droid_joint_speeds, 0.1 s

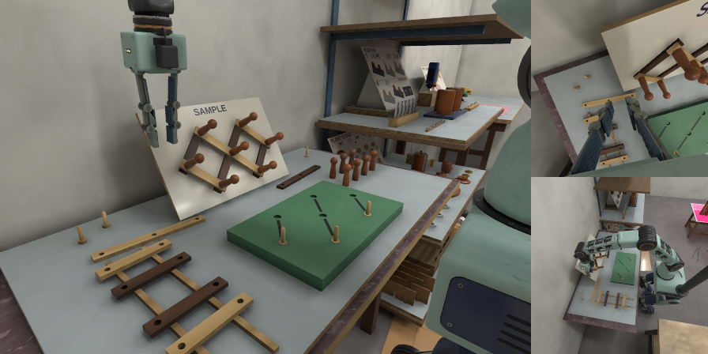R joints -24 39 -20 78 13 61 6, 617 117 934, 8 -1 -100, -4 -100 0, 29. Torso joints 290. Base. Camera 63 422 1073, 63 -69 -36, -74 -67 0

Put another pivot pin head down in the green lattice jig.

[-0.08, 0.51, 0.07, -1.04, 0.00, 0.48, 0.29, 0.79, 0.000, 0.000, 0.000, 0.00]
